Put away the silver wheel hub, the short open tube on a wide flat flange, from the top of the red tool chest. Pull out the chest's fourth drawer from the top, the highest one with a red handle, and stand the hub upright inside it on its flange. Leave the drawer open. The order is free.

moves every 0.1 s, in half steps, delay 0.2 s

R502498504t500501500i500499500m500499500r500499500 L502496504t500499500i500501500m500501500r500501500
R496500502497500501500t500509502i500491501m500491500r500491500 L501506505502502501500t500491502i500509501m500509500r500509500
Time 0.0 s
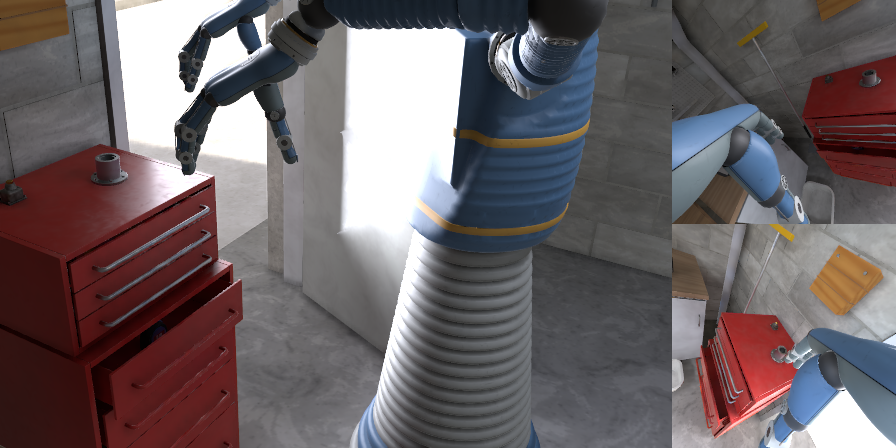C527 R435633706500600500401500486153t526483696i537667699m507668700r478668694e528494771 L454631585500600500599500513154t527517696i537333698m507332700r478331694e578547527

R486506501495502501500t500511502i500488501m500488500r500488500 L500520512504506500500t500489501i500512501m500512500r500512500
R474512501491502504500t500516501i500486500m500488500r500488500 L498544520509514501500t500484501i500514501m500512500r500512500
R466516499491502504500i500488500m500488500r500488500 L495566529515520502500t500488500i500512500m500512500r500512500
R464516498490502506500t500509499i500488500m500488500r500488500 L493588535520526505500t500488500i500511500m500512500r500512500
R462514499488504505500t500511500i500487500m500488500r500488500 L495602541523528509500t500488500i500511500m500512500r500512500
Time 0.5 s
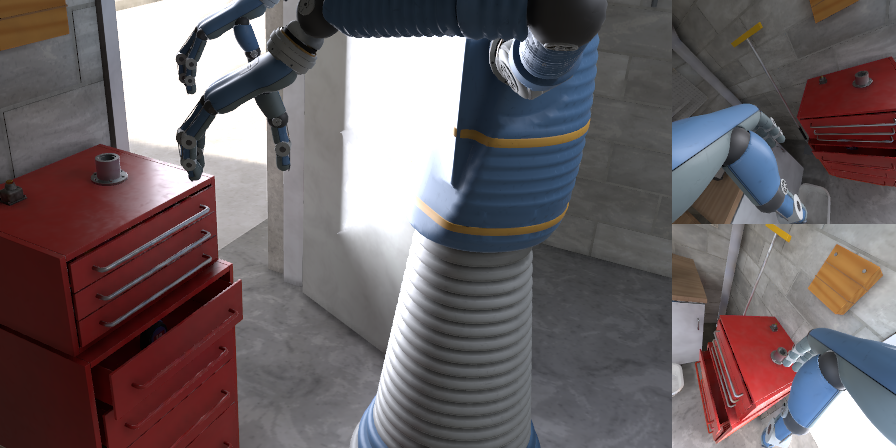C527 R430635705499600496401498487125t527500698i537649700m507653700r478653694e526495769 L453638588500600505600499506125t527500698i537351700m507347699r478347694e577551526

R462512499488504505500t500512500i500495500m500488500r500488500 L497606545524528511500t500488500i500512500m500512500r500512500e485576478
R460512502486504504500t500505500i500495500m500495500r500495500 L499604546523526513500t500489500i500511500m500512500r500512500
R457514503487504502500t500503500i500497500m500495500r500496500 L497600545523522513500t500490500i500511500m500512500r500512500
R453516501487504502500t499500500i500498500m500499500 L498596543522520515500t500491500i500512500m500512500r500512500
R450516499488504500500t500507500i500496500m500497500 L498592540521518516500t500491500i500512500m500512500r500512500
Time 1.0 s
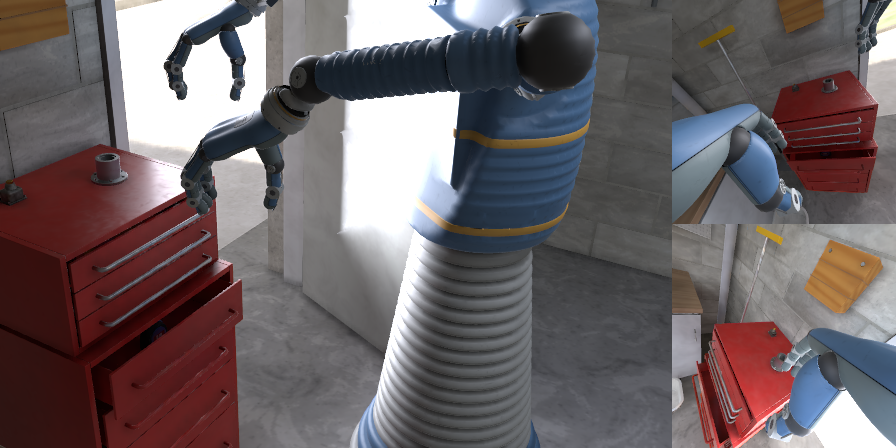C527 R421639704497599487401495490100t527511698i537637700m507638700r478638694e518500770 L451661598498598521599506485089t527483698i537369700m507367700r478367694e574565522

R448518498489504498500t500501500i500498500m500499500 L500592537520516518500t500491500i500512500m500512500r500512500
R449516496490504497500t501506500i500496500m500497500 L501588535518516517500t500491500i500505500m500512500r500511500e458550501
R450516494490504497500t500499500i500502500m499500500 L502588536515514518500t500491500i500506500m500505500r500505500e451548504
R449514496491504495500i500502500m500501500 L500586537515514518500t500502500i500502500m499500500r500504500e448552509
R448514498491504495500m500501500e442550513 L500586539514512520500t500496499i500507499m500502499e446556510
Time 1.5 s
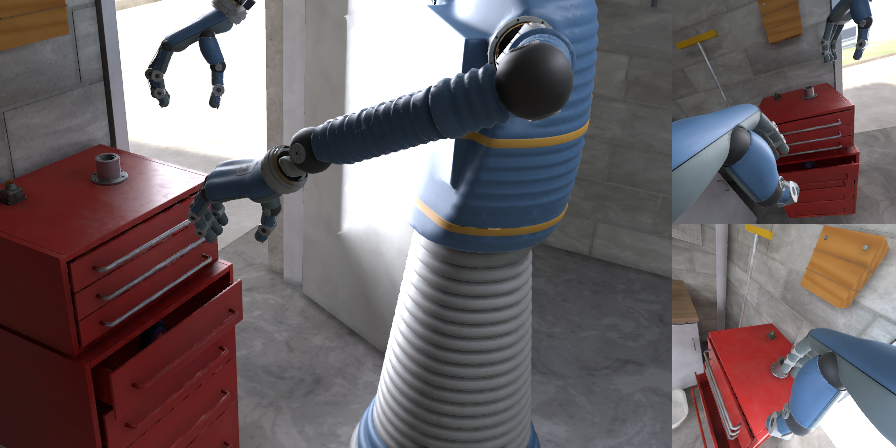C527 R409644702500598479400498492092t527516698i537633700m507635700r478637694e509506770 L450682607491593535594520472059t527469698i537383700m507385700r478384694e567575521

R447514500494506494500 L501584538514510520500t500497500i500502500m500502500e445558512
R448516498496506495500t500499500 L500586537511508520500e436552519
R449514496497506494500 L501586538511508520500t500498500i500501500e425554526
R450514494497506494500 L500584537510508522500t500491498i500505499m500503499
R449518496498508492500 L501588538510508522500t499498500i500499500m500501500
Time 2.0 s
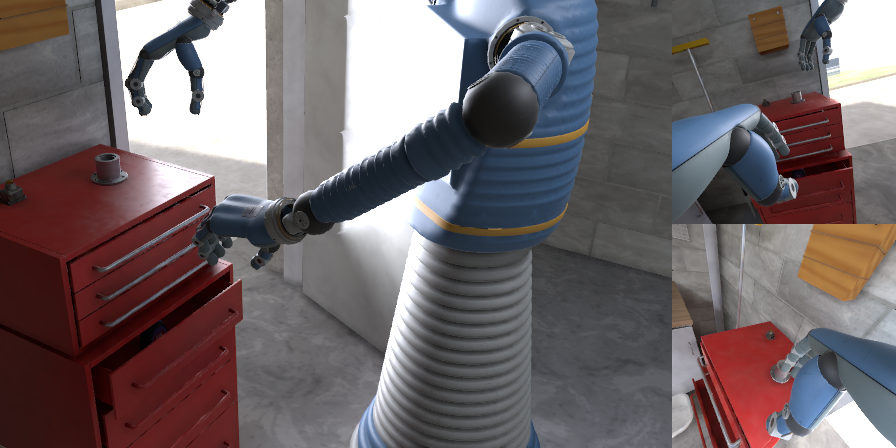C527 R397648701504597476400504496095t526514698i537636700m507636700r478637694e497518778 L449702615481587545587536467053t527465698i537387700m507386700r478386694e556587524

R449518496500510493500 L500588539509506524500
R449516496501510494500 L502590540508504523500
R450514494501512494500 L502590540507502525500i500499500m500499500e445606540
R450514494503512495500 L499592541506500526500e449610544
R450516494504514498500 L499594541506500526500e451620553
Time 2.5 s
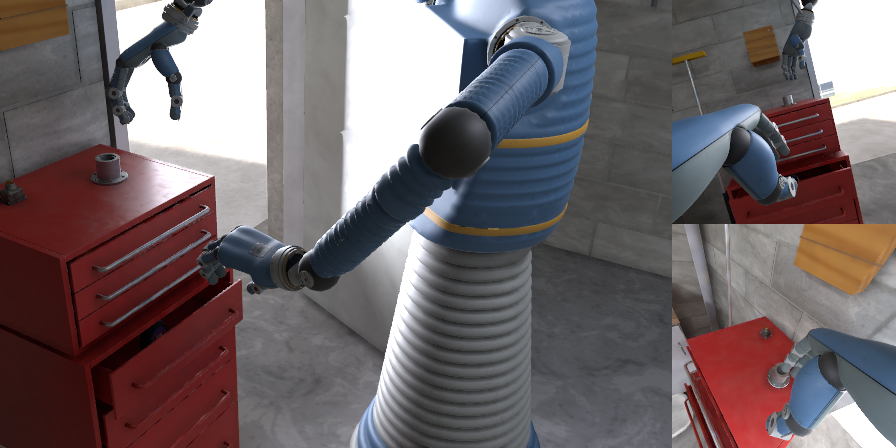C527 R385652700510597476401512504095t526514698i537636700m507636700r478637694e486532780 L447722624469579553577553465050t526463698i537387700m507387699r478386694e543604530

R450518494505516499500 L497598542505498528500
R450516494507516500500 L492600542504494530500
R451514493511518502500 L488602541503492532500
R456514493512518503500e477550415 L487600539500490532500
R461514491513518505500 L485594538498488531500
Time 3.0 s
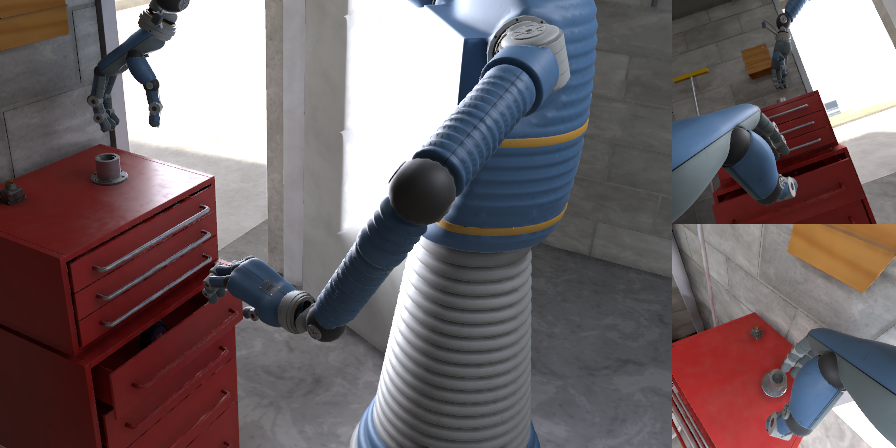C527 R373657698512597480403515516096t526514698i537636700m507636700r478637694e479542770 L445744633452567556563571469051t526463698i537387700m507386699r478386694e534632543

R465512489514516508500 L484590535495486529500e499632594
R469512489517516510500 L484582532494484527500e505624595
R471510490519516511500 L481576528493482524500e512618599
R474510489519516511500 L483564525492482521500e513598593
R476506493520514514500 L486548520493484517500
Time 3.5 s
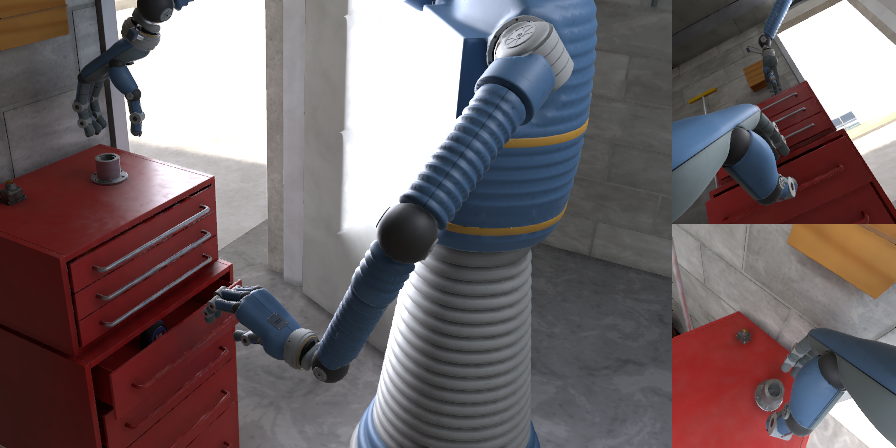C527 R364661696507599490405510531096t526514698i537636700m507636700r478637694e478548753 L440763639433554551548584474051t526463698i537387700m507386699r478386694e534660564

R484504495516510512500 L490528513494488510500
L495512509
hold
hold
hold
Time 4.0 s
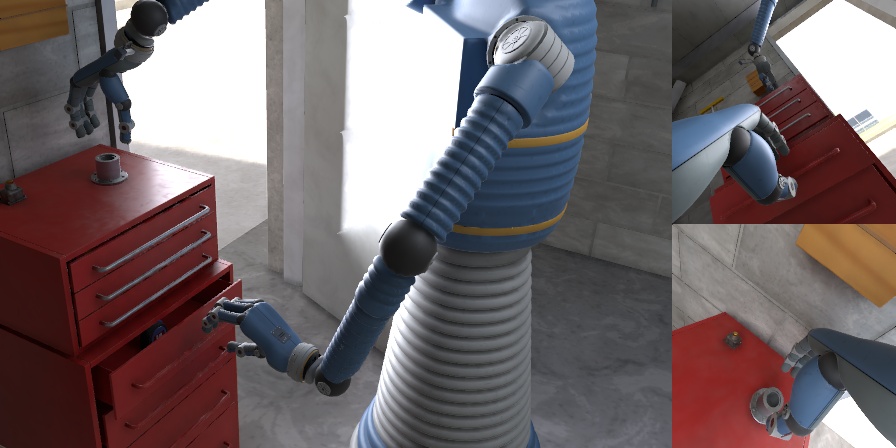C527 R359662695501600500408501538096t526514698i537636700m507636700r478637694e478553741 L437771641425549545542587475051t526463698i537387700m507386699r478386694e536671574

hold
L502496501
hold
L503492502
hold
hold
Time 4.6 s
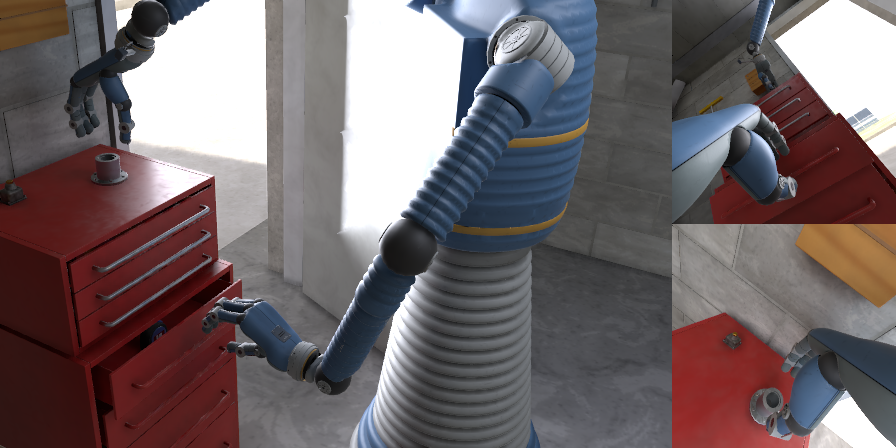C527 R359662695500600500407500538096t526514698i537636700m507636700r478637694e478553741 L437770641425550544543587474051t526463698i537387700m507386699r478386694e536670573

hold
R502498504i500499500m500499500r500499500 L499498502t500499500m500501500r500501500
R502512504t500505500i500495500m500495500r500495500 L492502507t500495500i500505500m500505500r500505500
R502530504 L483510513
R501554505i500495500m500495500r500495500 L469518521t500495500i500505500m500505500r500505500
R500570504t500504500i500495500m500495500r500495500 L460526525t500496500i500505500m500505500r500505500
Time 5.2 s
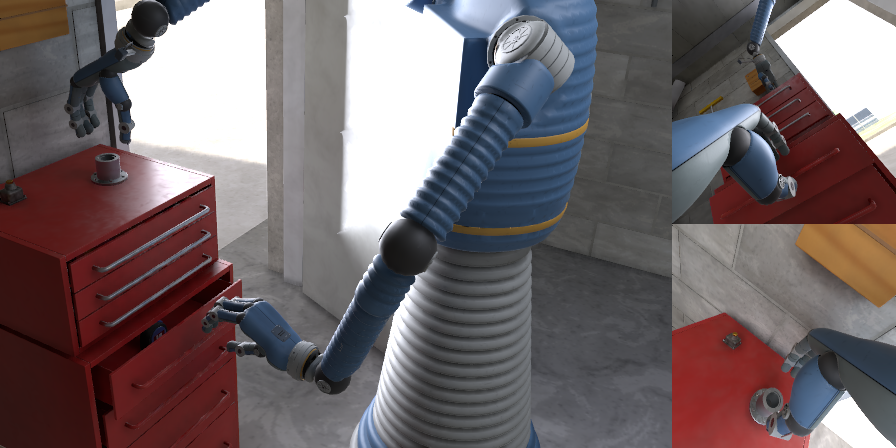C527 R359663695500600500407500538090t527516698i537633700m507633700r478634694e478554741 L436771642426550544543587475045t526460698i537389700m507389699r478389694e535671576

R500572504t500504500i500495500m500495500r500495500 L457526526t500496500i500505500m500505500r500505500
R502566504501500503500i500495500m500495500r500495500 L463524525t500496500i500505500m500505500r500505500
R504550505t500504500i500495500m500495500r500495500 L473516519t500496500i500505500m500505500r500505500
R506536501t500504500i500495500m500495500r500495500 L480508514t500496500i500505500m500505500r500505500
R505518503t500504500i500495500m500495500r500495500 L491504508t500496500i500505500m500505500r500505500
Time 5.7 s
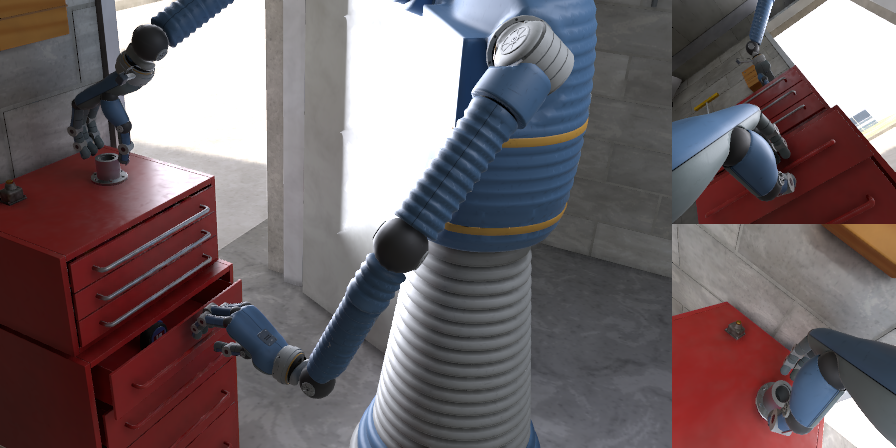C527 R359679696501600500407500538077t527522698i537625700m507625700r478627694e475563739 L427777647426549546542587475031t527454698i537397700m507397699r478397694e534679592

Rt500504500i500495500m500495500r500495500 Lt500496500i500505500m500505500r500505500
R503498502t500504500i500495500m500495500r500495500 Lt500495500i500504500m500505500r500505500
Rt500504500i500495500m500495500r500495500 Lt500495500i500505500m500505500r500505500
Rt500505500i500495500m500495500r500495500 Lt500495500i500505500m500505500r500505500
Rt500505500i500495500m500495500r500495500 Lt500495500i500505500m500505500r500505500
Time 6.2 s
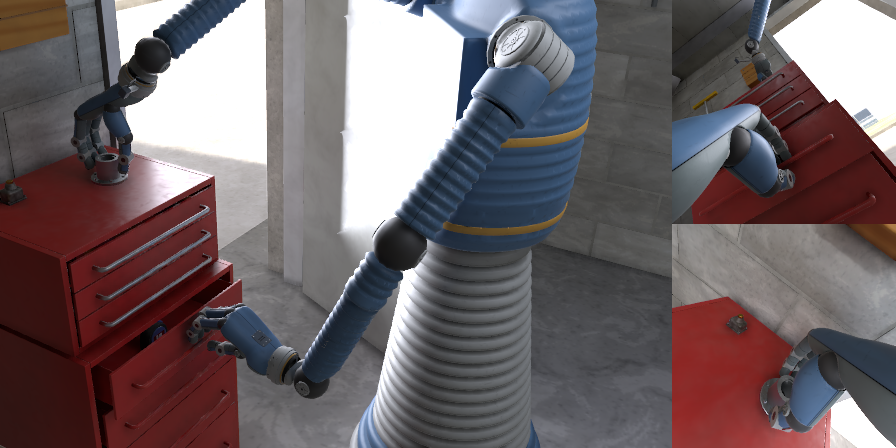C527 R359683696500600500407500538063t527528698i537617700m507617700r478619694e475565739 L425778648426550544543587475017t527448698i537405700m507405699r478405694e534680595

Rt499505500i500495500m500495500r500495500 Lt499495500i500505500m500505500r499500500
Rt499505500i500495500m500495500r500495500 Lt499495500i501500500m500500499r500499500
R503496502t499500500i500495500m500495500r500495500 Lt500495500i500499500m500499500
Rt500505499i500498499m500499499r500495500 Lt500495500
Rt501515497i500494498m500497498 Lt500499500i500502500r500501500
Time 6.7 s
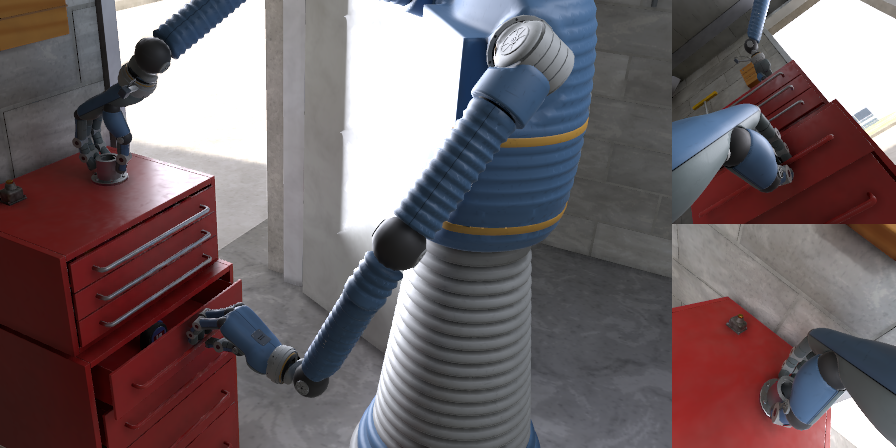C527 R359683696500600500407500538051t526533698i537610700m507611700r478610694e475565739 L425778648425550544543587474005t526440698i537409700m507409700r478407694e534680595

Rt502524495i500491497m500496498 Lt501492497i500507498m500504498r500502499
Rt502524495i500488497m500494498 Lt502484494i500512496m500506497r500504498
R504492505t502523495i500487497m500492498r500499500 L504494500t502478491i499514494m501508496r500505498
R504478505e499516495 L516494496i499513495r500503499
R506458501e503502495 L530492487
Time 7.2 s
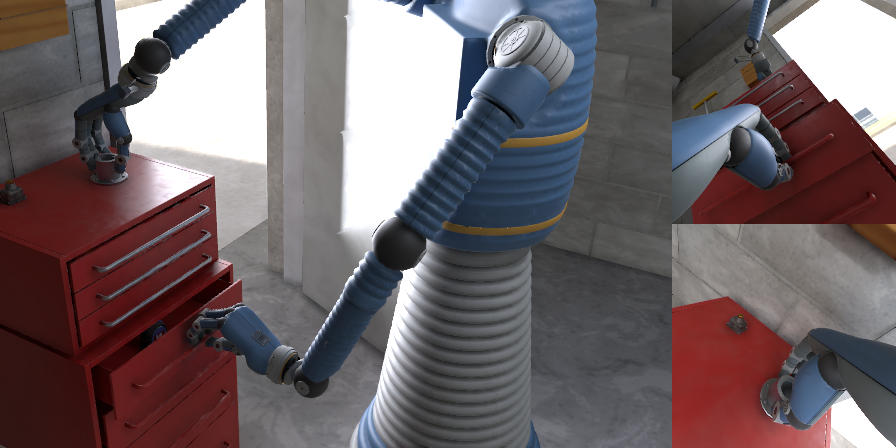C527 R359683696500600500407500538048t527536698i537610699m507611699r478606694e475565739 L425779648425550544543587474001t527437698i537411700m507410699r478408693e534680595

R519430490 L552492474t502479493m500506498
R540412479 L569492464r501503499
R571422460 L584492454
R598452446 L594494448e535492439
R614480434 L595494447e538494441
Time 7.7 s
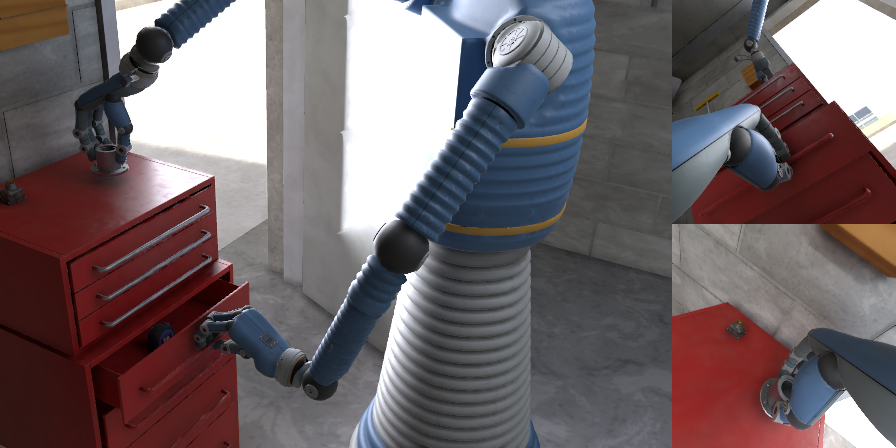C527 R362672694499600500407499538048t527537698i537610699m507611700r478606694e480552738 L433779643425550543543586474000t526437697i537411699m507410699r478408693e536677583

R615492432 L595494447e539494444
R615494432e528478459 L594492448e537492452
R614496434e519486474 L593494450e537492456
R617496433e503498495 L592494449e537494459
R617496433e492508507 L591494451
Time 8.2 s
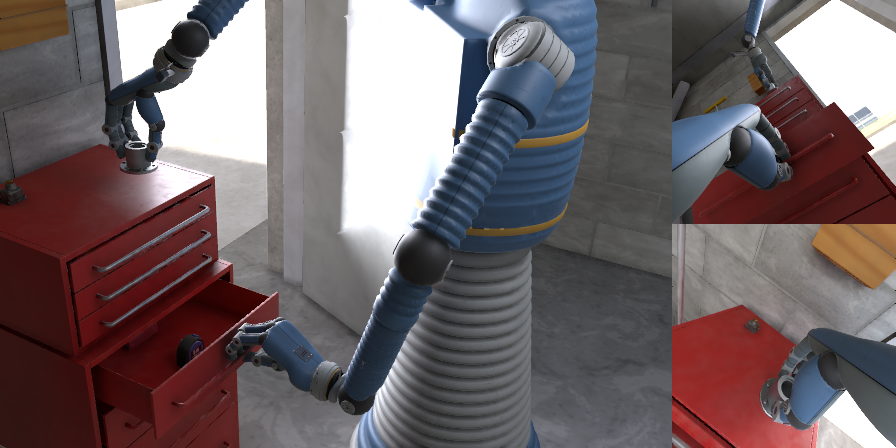C527 R387669679498600500408498538048t527537698i537610699m507611700r478606694e491538729 L454779631425550543543586474000t526437697i537411699m507411699r478408693e545674569

R617494433e493510500 L587494453
R617494433e493514496 L577492459
R618496432e490522494 L560494468
R618496432e489524491 L543494478
R615496432e487530486 L524494491
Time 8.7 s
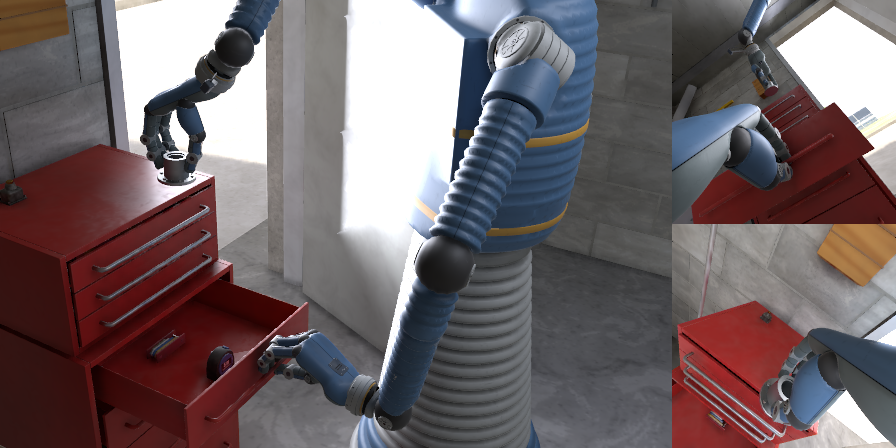C527 R412669663497600500408497538048t527537698i537610699m507611700r478606694e493536727 L472779620425550544543586474000t526437697i537412699m507411699r478408693e553672560

R614496434e487534483
R609498438e478544485
R600496442499498495500e483540481
R579496455e481542485
R557496468e479542492
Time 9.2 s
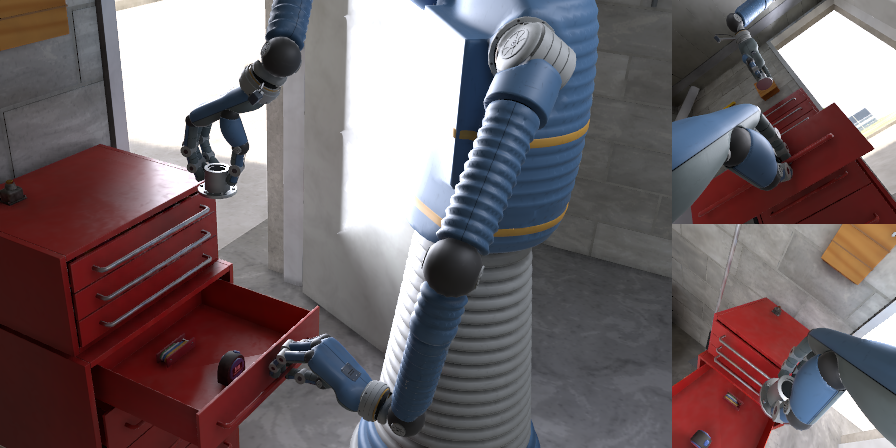C527 R437669648498600500408498538048t527536698i537610699m507611700r478606694e493539724 L476779618425550544543587474000t526437697i537412699m507411699r478408693e554672559

R531496486e479538497
hold
hold
hold
hold
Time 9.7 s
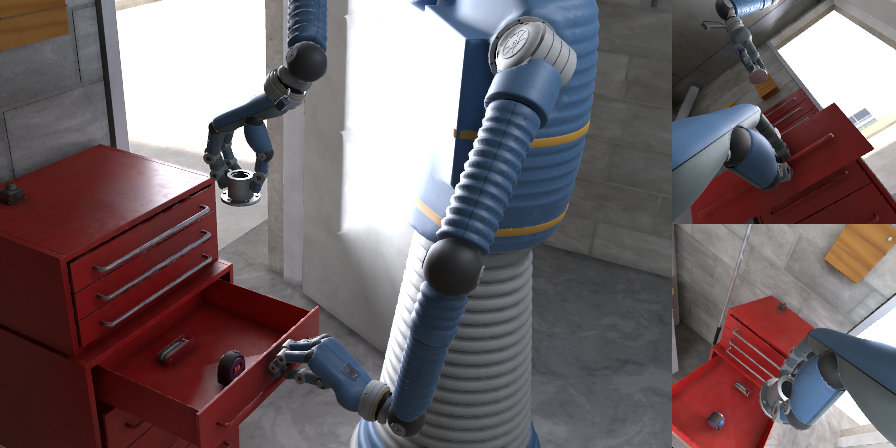C527 R446669642499600500407499537048t527537698i537610699m507611700r478605694e490543723 L476779618425550544543587474000t526437697i537412699m507411699r478408693e554672559

hold
hold
R504492505
R506490506
hold
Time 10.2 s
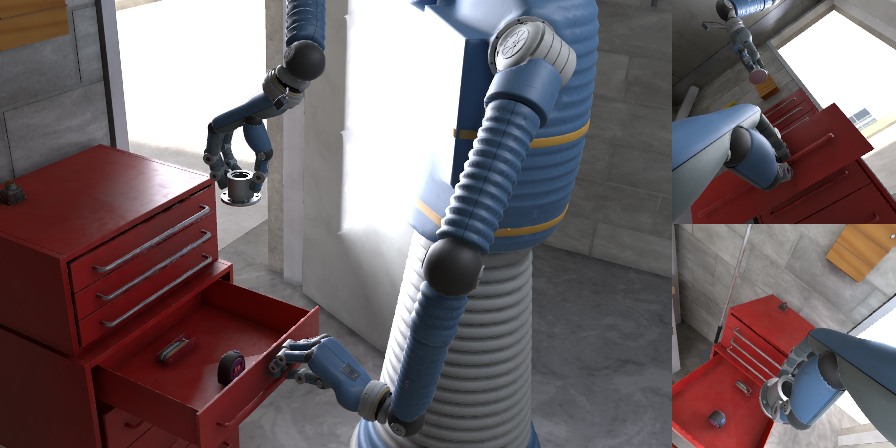C527 R447669642500600500407500537048t527537698i537610699m507611700r478605694e490543724 L476779618425550544543587474000t526437697i537412699m507411699r478408693e554672559

hold
hold
R501510505 Lt502481493i500510496
R504532509 Lt501491498i500505499m500502499r500501500
R506564513 Lt500501500i500499500m500499500r500499500
R507588516e464584491 Lt500502500i500498500m500498500r500498500
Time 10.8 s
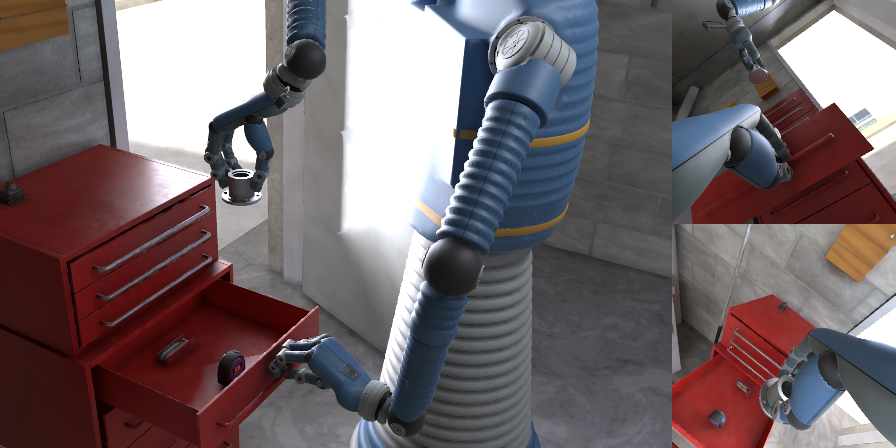C527 R447670642500600500407500537048t527537698i537610699m507611700r478605694e490544724 L476779618425550544543587474000t526437697i537412699m507411699r478408693e554672559

R508608518e459600490 Lt500502500i500497500m500497500r500497500
R509622521i499486497m501491497e454618496 L503494499t501502500i500496500m500496500r500496500
R509626521e461618496 L510488494t501510500i500491500m500492500r500491500
R511626520e468620491 L520482489t501517499i500483500m500485500r500488500
R510626519e470630499 L533478480t500526500i500483500m500478500r500481500
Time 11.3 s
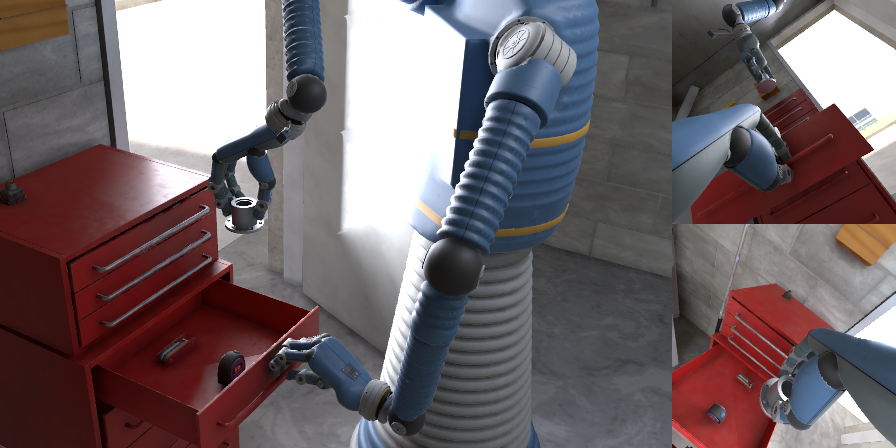C527 R448693646500600500407500537048t527536698i537610699m507611700r478606694e482564723 L477778618425550544543587474009t526441698i537407699m507407699r478404693e555671558

R511624520e478626499 L538476471t500525500i500480500m500476500r500477500
R510626519499502502500 L538480457t500516500i500484500r500485500
R507624520e492618498 L533486447t500507500m500493500r500492500
R507626516e498632499 L529492438
R506626513e504630500 L524496435
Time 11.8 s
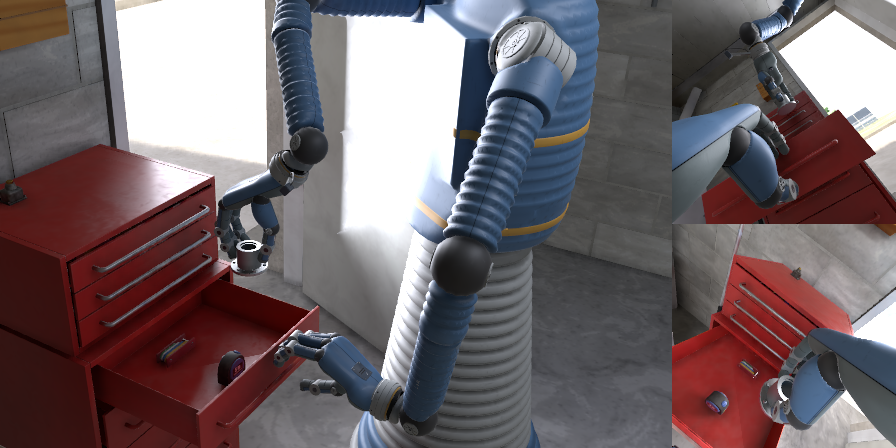C527 R450723649500600501407500538048t527536698i537610699m507611700r478605694e477590722 L483774611425550543543586474068t527472698i537379699m507377699r478377694e558666551

R502626508e514632496 L519496444
R501626505497500501500e521634500 L516498461
R502624504e529628494 L509496480
R502618504e537616484
R503600502e537608491
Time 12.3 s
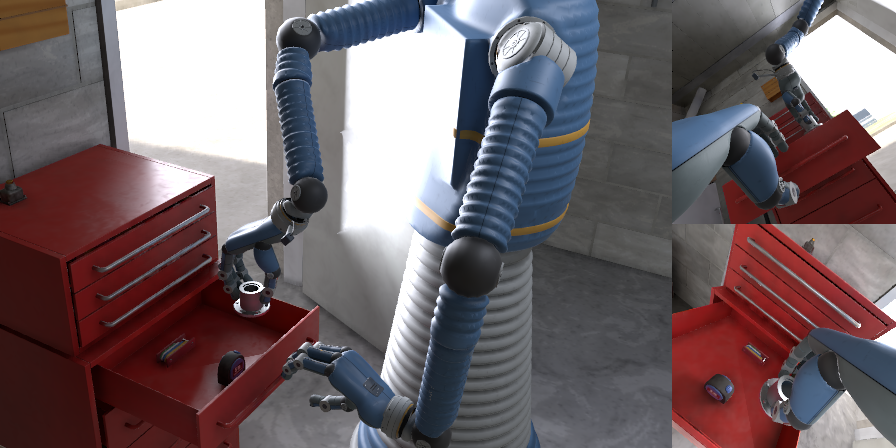C527 R450753651501600501408501538048t527536698i537610699m507611700r478605694e480619723 L488774599426550545543587474070t527473698i537377699m507377699r478376694e561666549

R502578501e534594501
R501552503
R500534504
R501522503
R502516501
